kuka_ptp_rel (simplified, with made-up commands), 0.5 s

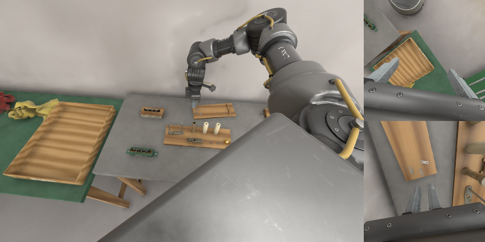R joints 91 47 -120 91 -61 0 76, 516 -402 89, 0 0 -100, -84 54 0, 16. L joints 143 38 -136 97 -78 38 137, 506 380 444, 0 0 -100, 0 100 0, 110. Torso joints 875. Head -35 55. Camera 110 -42 700, 47 -33 -82, -57 -82 0

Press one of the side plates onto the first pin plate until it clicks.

R: PTP_REL {A1 -4.19, A2 0.07, A3 -1.36, A4 -9.21, A5 4.44, A6 2.41, A7 -9.44}
L: PTP_REL {A1 0.08, A2 -0.06, A3 0.01, A4 -0.03, A5 -0.06, A6 0.09, A7 -0.02}
